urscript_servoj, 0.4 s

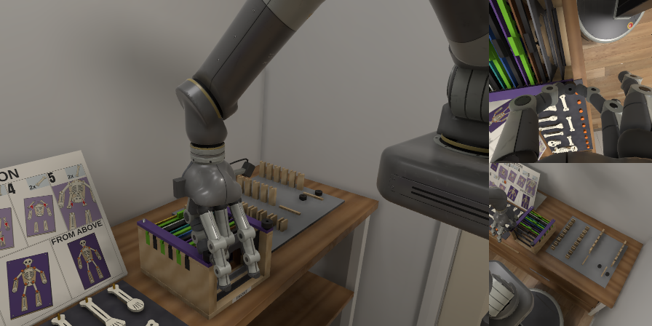R joints -94 51 -53 117 46 55 173, 349 367 155, -3 0 -100, -100 7 3, 18, tips 0 -23 176, 30 95 177, 0 19 178, -30 94 176. Torso joints 884. Base. Camera -159 740 559, 70 -62 -35, -65 -76 4
servoj([-1.6434, 0.8881, -0.9174, 2.0415, 0.7991, 0.9552, 3.0216])
rq_move(224)
set_thumb([0.000, -0.023, 0.176])
set_index([0.030, 0.095, 0.177])
set_middle([0.000, 0.019, 0.178])
set_ring([-0.030, 0.094, 0.176])
set_torso([0.884])
set_base([0.000, 0.000, 0.0000])

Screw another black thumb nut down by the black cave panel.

servoj([-1.6235, 0.8680, -0.8900, 2.0375, 0.7677, 0.9329, 2.9167])
rq_move(217)
set_thumb([0.000, -0.026, 0.176])
set_index([0.030, 0.094, 0.177])
set_middle([0.000, 0.022, 0.178])
